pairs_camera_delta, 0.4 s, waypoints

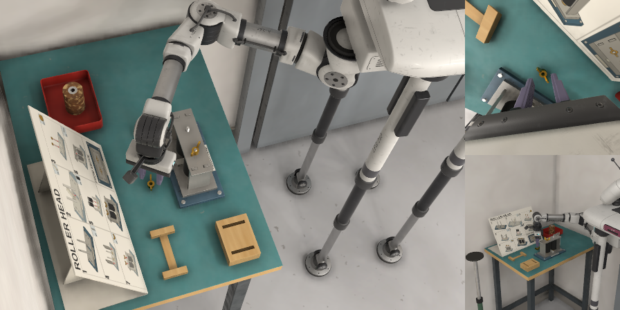R -202 54 1842, -9 48 87, -94 -32 7, 34. Camera 1701, 9 -48 -87

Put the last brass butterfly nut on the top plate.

position x=-4 y=+18 z=+34
